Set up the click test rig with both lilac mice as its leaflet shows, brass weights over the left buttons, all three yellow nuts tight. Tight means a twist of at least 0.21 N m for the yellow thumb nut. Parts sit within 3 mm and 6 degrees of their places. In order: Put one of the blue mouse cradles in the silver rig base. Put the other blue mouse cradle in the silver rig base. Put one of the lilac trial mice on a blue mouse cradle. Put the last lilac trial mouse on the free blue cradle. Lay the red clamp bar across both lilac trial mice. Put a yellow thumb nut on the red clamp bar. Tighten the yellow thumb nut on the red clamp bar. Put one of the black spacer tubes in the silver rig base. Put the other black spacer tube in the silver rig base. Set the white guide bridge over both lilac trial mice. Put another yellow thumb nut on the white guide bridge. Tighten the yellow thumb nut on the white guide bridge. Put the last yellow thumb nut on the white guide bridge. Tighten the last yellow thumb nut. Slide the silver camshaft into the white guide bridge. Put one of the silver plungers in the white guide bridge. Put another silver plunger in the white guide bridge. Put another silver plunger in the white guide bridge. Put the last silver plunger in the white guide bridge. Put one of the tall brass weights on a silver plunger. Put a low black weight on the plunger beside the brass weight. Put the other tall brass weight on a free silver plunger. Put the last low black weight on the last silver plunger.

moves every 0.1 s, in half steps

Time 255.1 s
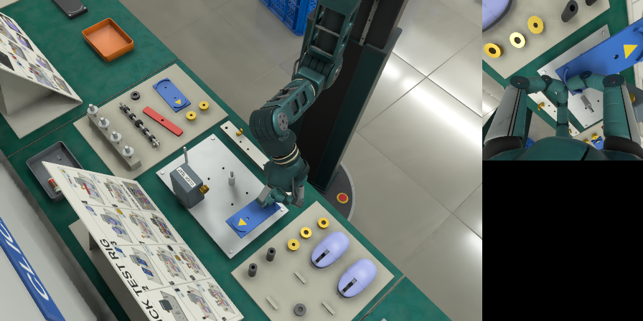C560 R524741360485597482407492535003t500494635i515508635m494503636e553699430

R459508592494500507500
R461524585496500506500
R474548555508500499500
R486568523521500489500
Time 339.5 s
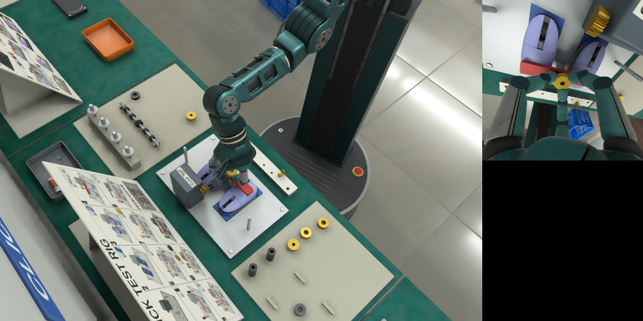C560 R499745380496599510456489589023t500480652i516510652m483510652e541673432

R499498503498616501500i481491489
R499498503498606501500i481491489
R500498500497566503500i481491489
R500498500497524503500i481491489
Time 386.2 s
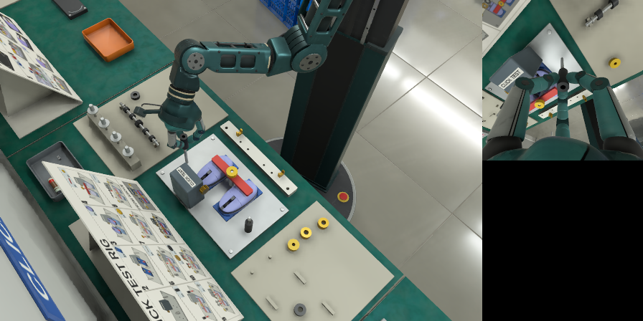C560 R468733396500600502545499589014t500485653i514508653m487508653e539683427

Rm511492494
Rm511492494
Rm511492494
R500502500496500500500m511492494
R497504499493500499500m510492494
R498506501m510492494
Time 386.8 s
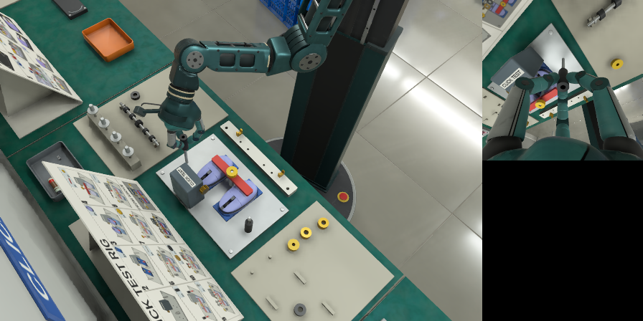C560 R468734396500600498545501589014t500485653i514508653m487508653e539683428

R500504500m510492494
R500506500m510492494
R500506500m510492494
R500508500m510492494
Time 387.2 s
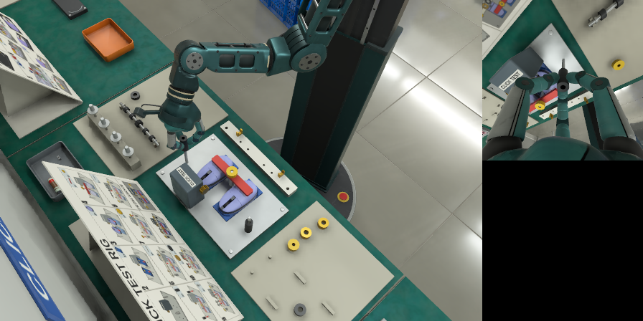C560 R468735396500600498545501589014t500485653i514508653m487508653e539683428

R500514500m510492494
R500520500m510492494
R500526500m510492494
R500538500m510492494
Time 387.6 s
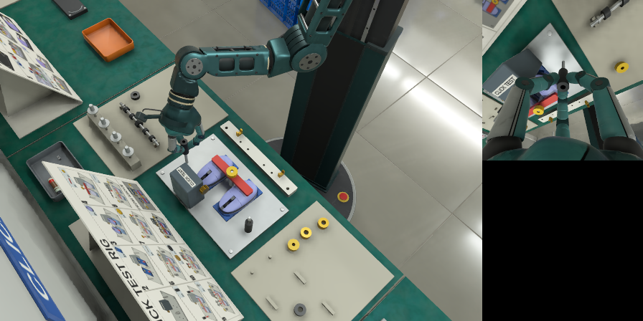C560 R467740396500600499545501589014t500485653i514508653m487508653e540683428

R500548500t500508496m510492494
R500550500m510492494
R500544500m511492494
R500530500m510492494
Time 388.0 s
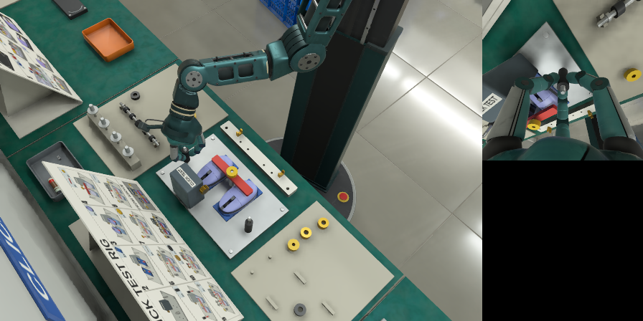C560 R468750396501600499545501589014t500485653i514508653m487508653e539683428

R500520500m510492494
R500514500m510492494
R502510499m510492494
R500506500m510492494
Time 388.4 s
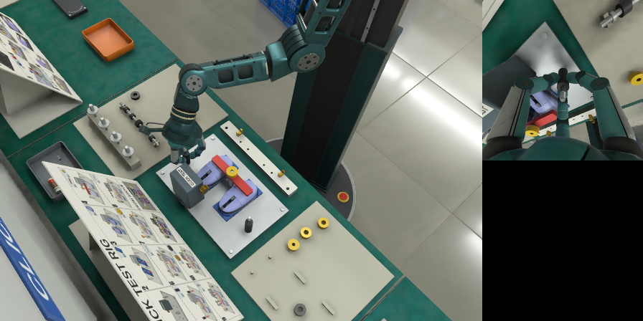C560 R468753396500600499545501589014t500485653i514508653m487508653e538683428

R500506500m510492494
Rm510492494
Rm510492494
Rt500509496i489494494m512491493
Rt500508496i490494495m510492494
Rt500506497i492496496m508494496
Rt500502499i497499499m503498499
Rt500499500i501500500m499500500
Rt500499500i501501500m499501500
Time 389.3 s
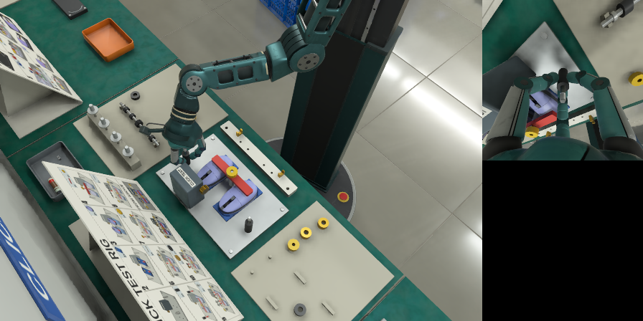C560 R468754396500600498545501589017t500483653i515509653m486508653e538683427

Rt500498500i502501500m498501500
Rt500498500i502501500
Rt500495500i504503500m495503500
Rt500490500i509505500m491505499
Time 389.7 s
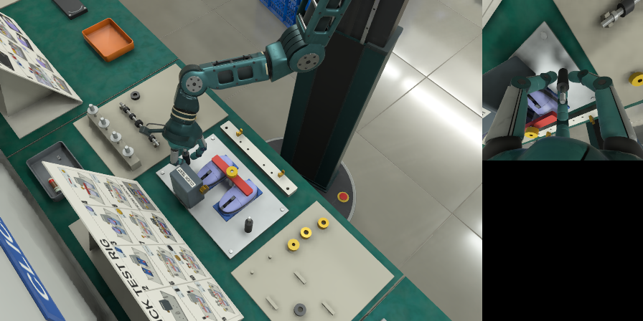C560 R468754396500600499545501589025t500479653i518510653m483510653e538683427

Rt500486500i512507500m487507499
Rt500484500i515509500m485509500
Rt500486500i512507500m487508500
hold
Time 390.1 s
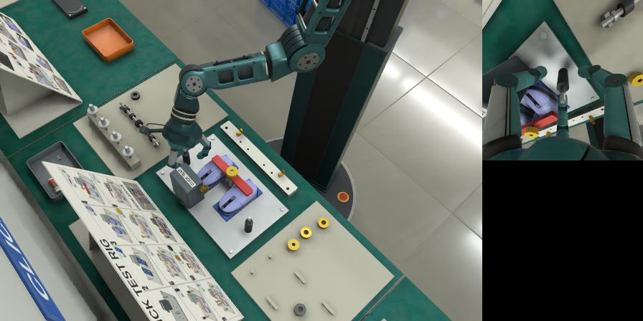C560 R468754396500600498545501589061t500460653i534519653m467519653e538683427

hold
hold
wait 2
R500496500
R500480500
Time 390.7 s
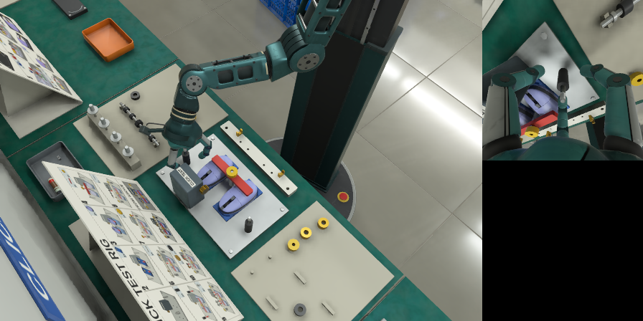C560 R468753396500600498545501589066t500458653i536521653m464521653e538683427

R500462500
R500440500
R504424498
R522422490500490500500
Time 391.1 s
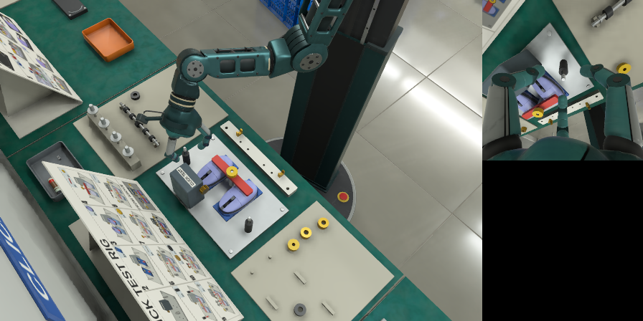C560 R468739396500600498544502590066t500458653i536521653m464521653e540683428

R542434482501478497500
R553462477501468497500
R555488476500464500500
R553504477500462500500
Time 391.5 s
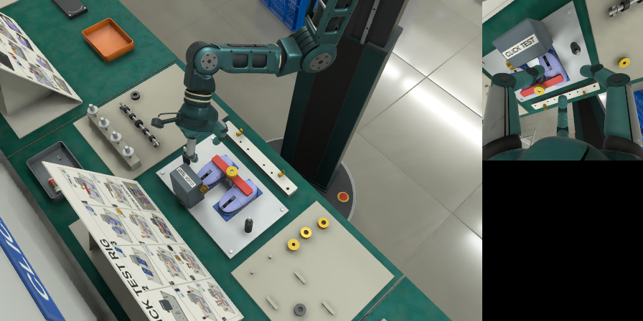C560 R480732391500600499522501598066t500458653i536521653m464521653e545684428

R551508478502462499500
R551510478502462499500
R551510478500462500500
R548510481499466498500
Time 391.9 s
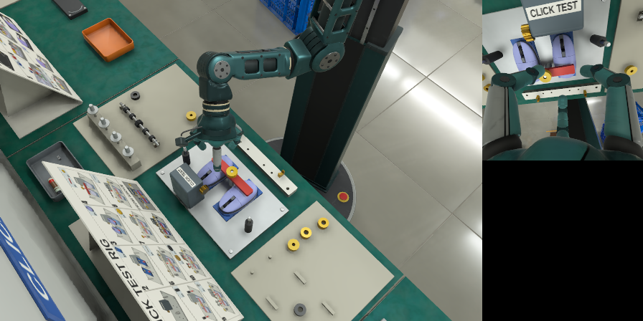C560 R491734386500600500493500600066t500458653i536521653m464521653e549684429

R544510481499472498500
R537508484500480500500
R526506489500488500500
R513502494499494498500
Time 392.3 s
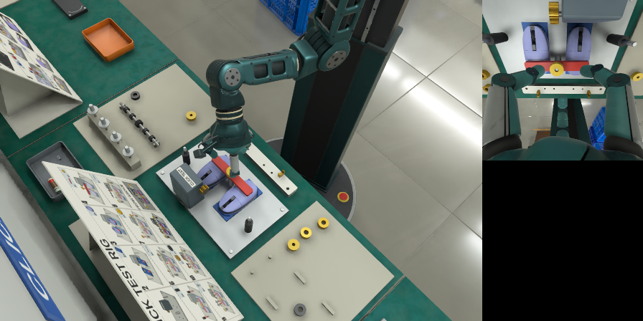C560 R498736383500600500480500598066t500458653i536521653m464521653e553685430

hold
R500500500500500500500
hold
hold
B501500495
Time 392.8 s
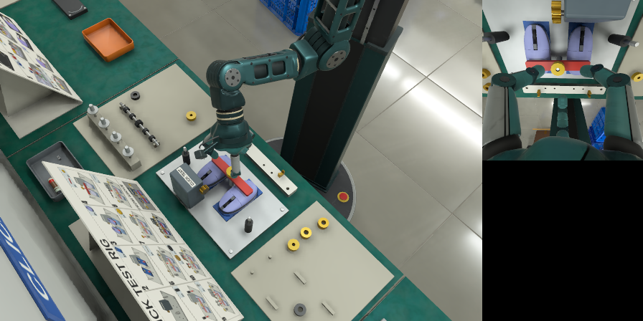C560 R498736383500600500479500598066t500458653i536521653m464521653e553685430

B502500486
B502500474
R498500501 B503500464
B504500455
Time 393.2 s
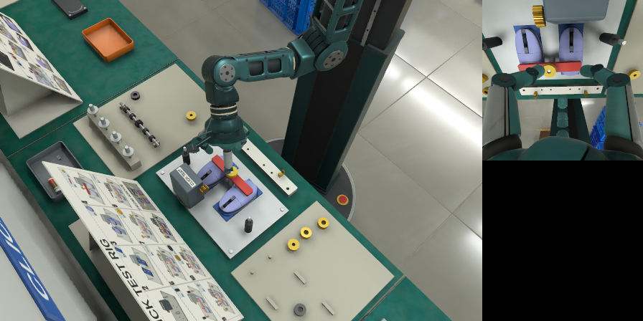C560 R493736387500600500486500599066t500458653i536521653m464521653e551685431

R498500501 B504500447
B504500440
B505500433
B506500428
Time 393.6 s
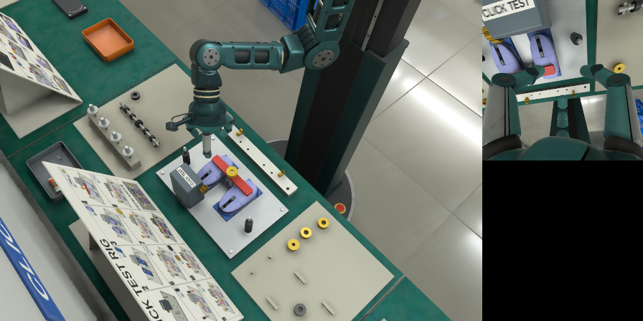C560 R482736399500600500504500600066t500458653i536521653m464521653e547685432

R498500501 B507500424
B507500421
B507500420
B506500420
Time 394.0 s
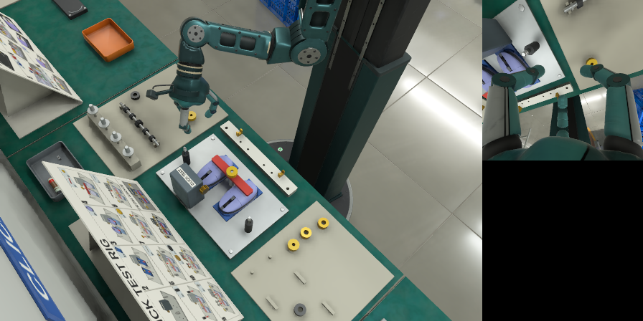C560 R471736418500600500527500596066t500458653i536521653m464521653e541685434

B506500421
B506500424
B506500429
B506500435
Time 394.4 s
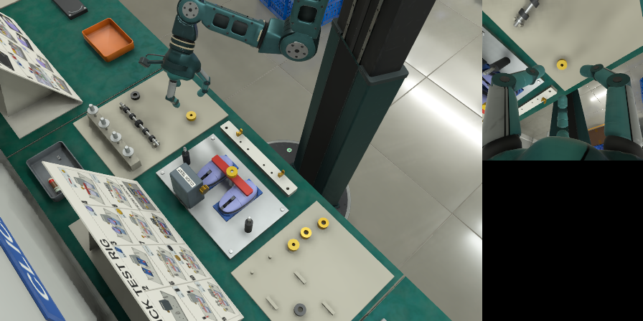C560 R465736438500600500549500587066t500458653i536521653m464521653e537685438

B505500441
B504500448
B504500457
R503500499 B503500468
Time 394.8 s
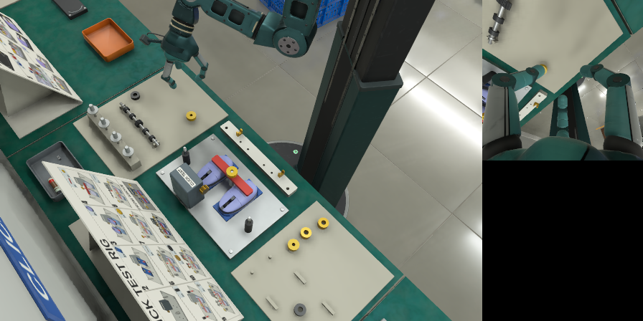C560 R464736453500600500562500579066t500458653i536521653m464521653e535685441

B502500478
B501500488
R500500498 B500500499
B496500511
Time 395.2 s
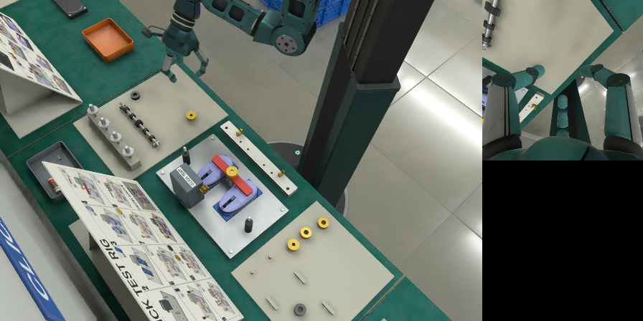C560 R464736456500600500565500576066t500458653i536521653m464521653e535685442

B492500525
R502498499 B487500538
B483499550
R503498499 B479499560
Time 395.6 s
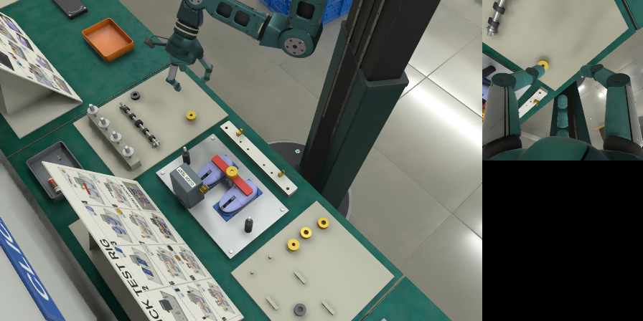C560 R468736448500600500557500582066t500458653i536521653m464521653e540685440

B476498567
B474498572
R500500500 B473498575
B473498576
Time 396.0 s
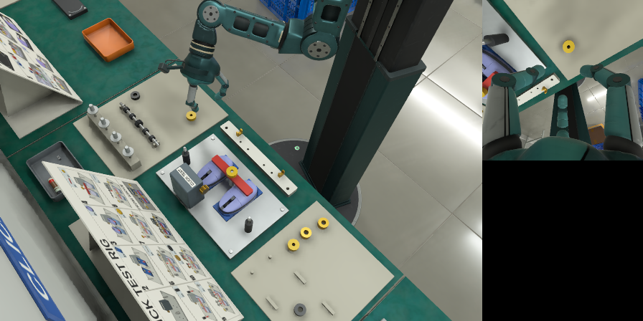C560 R480736431500600500539500592066t500458653i536521653m464521653e552685439

B474498575
R500500500 B475498570
B477498563
B481499554
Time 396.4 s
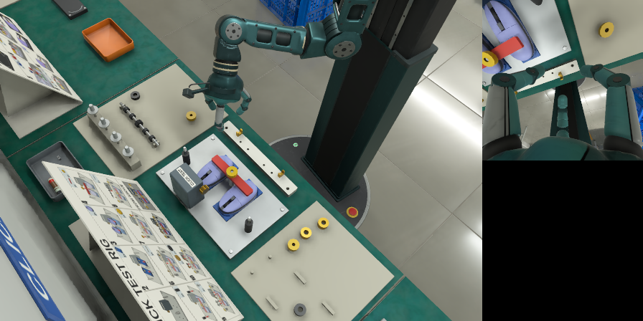C560 R495736416500600500518500598066t500458653i536521653m464521653e563685440

R499500501 B485499543
B489499532
B493499519
hold
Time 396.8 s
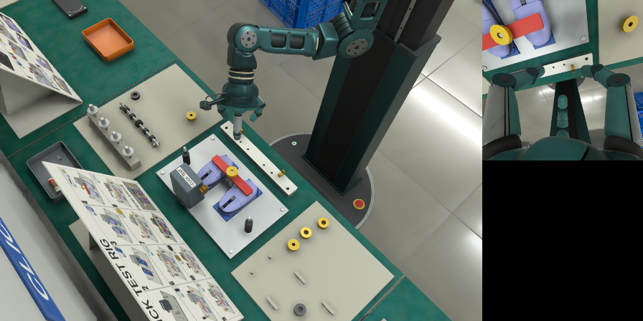C560 R503735411500600500508500600066t500458653i536521653m464521653e569685441

R497500500
hold
hold
hold
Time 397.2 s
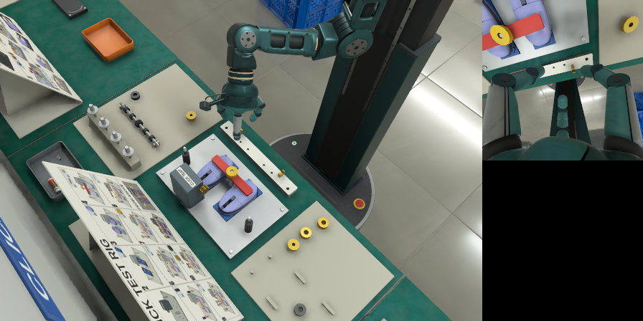C560 R503736411500600500508500600066t500458653i536521653m464521653e569685441

R507508496500496500500 B500500500
R514518491500490500500
R520526486500484500500
R523530483500480500500
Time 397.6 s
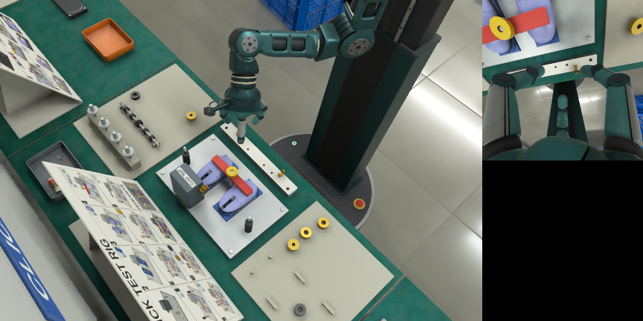C560 R505739410500600500501500600066t500458653i536521653m464521653e570685441

R524536482500476500500
R524540482500474500500
R521542485500480500500
R515540490498488501500
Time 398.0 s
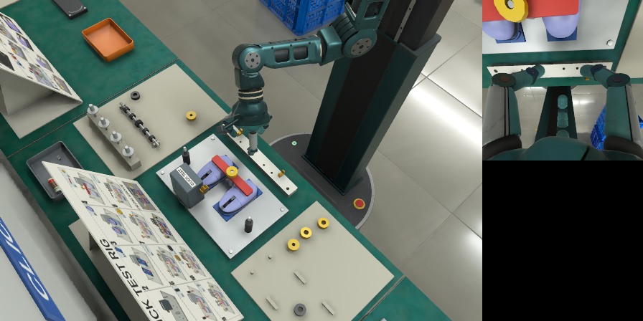C560 R510747406500600501484499599066t500458653i536521653m464521653e571685442

R506530495
R503516497
R502506499
R500502500
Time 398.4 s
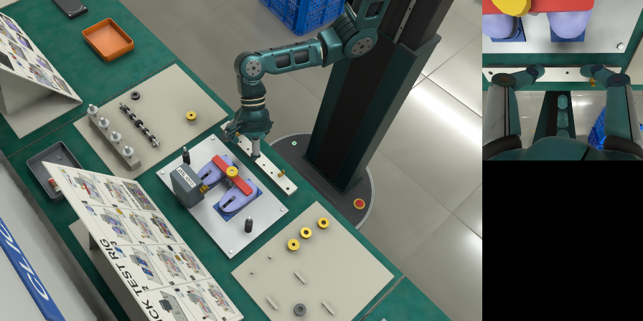C560 R511752405500600500482500598066t500458653i536521653m464521653e571685442

hold
hold
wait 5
R501500502
hold
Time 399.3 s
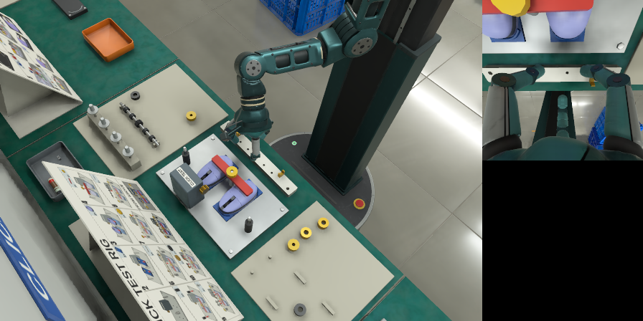C560 R511752405500600500482500598066t500458653i536521653m464521653e571685442

hold
hold
R500514500
R502528499502498499500
R502536499
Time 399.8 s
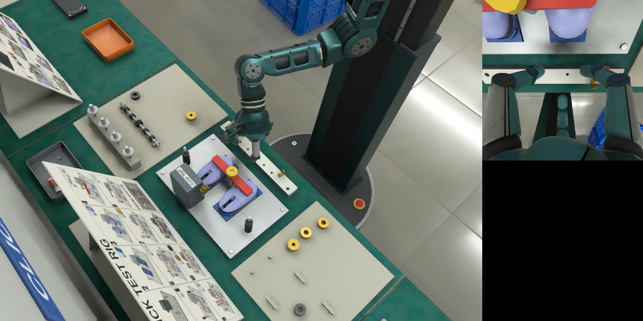C560 R512755405500600500481500598066t500458653i536521653m464521653e570685442

R499538498
R500534500
R500524500
R500512500
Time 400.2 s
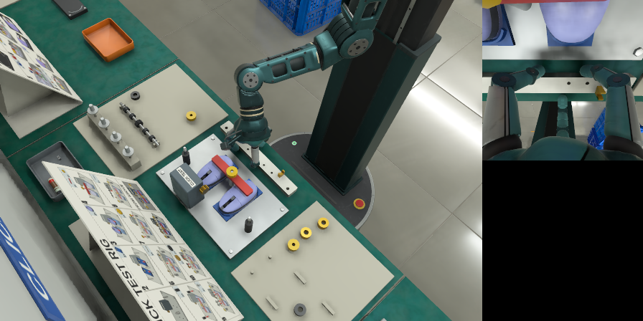C560 R512762405500600500481500598066t500458653i536521653m464521653e568685441

R500506500
hold
hold
hold
Rt500506500i495497500m505497500
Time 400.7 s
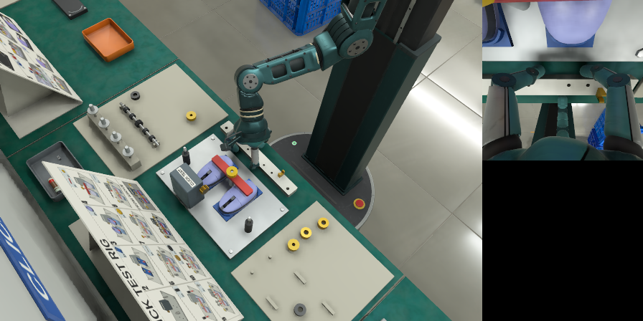C560 R512763405500600500481500598066t500459653i535520653m464521653e568685441

hold
Rt500506500i495497500m505497500
Rt500506500i495497500m505497500
Rt500506500i495497500m505497500
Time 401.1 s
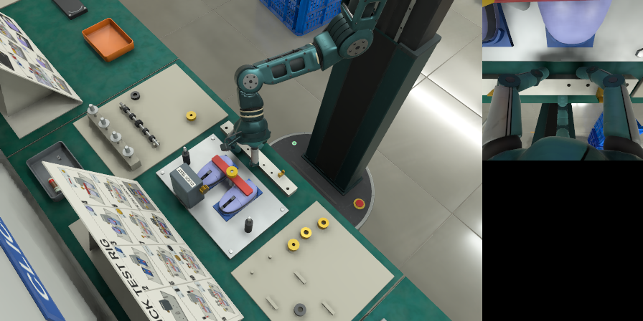C560 R511763405500600500481500598051t500466653i529517653m471517653e568685441

Rt500506500i495497500m505497500
Rt500507500i500500499m501500500
Rt500507499
Rt500508499
Rt500508499
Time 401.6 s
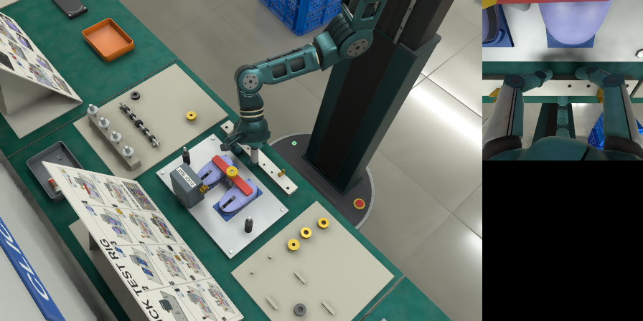C560 R512763405500600500481500598047t500472654i529516652m470517653e568685441

Rt500508499
Rt500508499
Rt500508498
Rt500509498m502499499
hold
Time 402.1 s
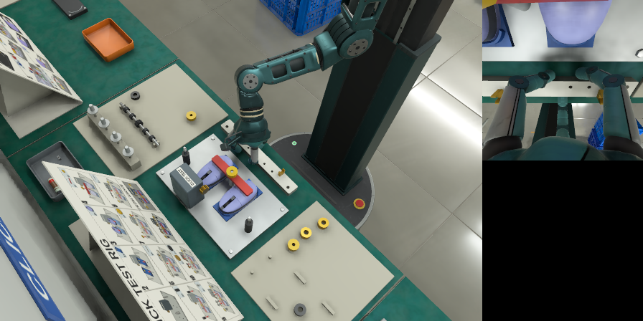C560 R512763405500600500481500598045t500477654i529517652m468518653e568685441

Rt500508499
Rt500508499m502499499
hold
Rt500509498m502499499
Rt500509498m502499499
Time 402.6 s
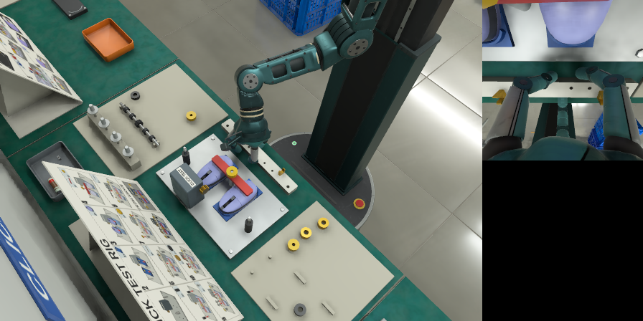C560 R512763405500600500481500598044t500481654i529517652m466520653e568685441

Rt500509498m502499499
Rt500508498m502499499
Rt500508498m501499499
Rt500508499
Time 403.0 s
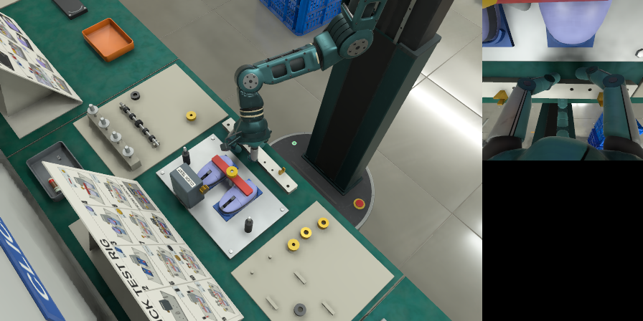C560 R512763405500600500481500598042t500486654i529517652m464521653e568685441

Rt500508499m501499500
Rt500508499m501500500
Rt500510494i491495497m512493497
Rt500517489i481489492m523487492
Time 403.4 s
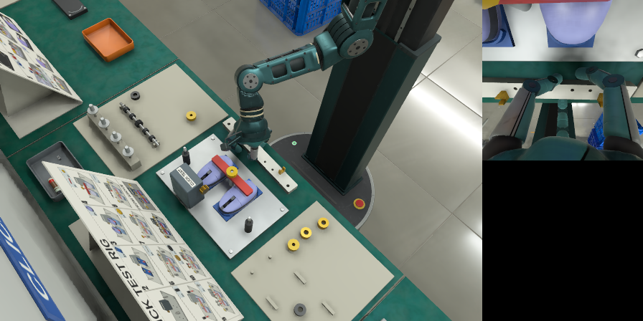C560 R512763405500600500481500598039t500491654i527515651m463522653e568685441

Rt500522485i475485488m531482488
Rt500520487i482490491
Ri492495496
R500496500i497499499
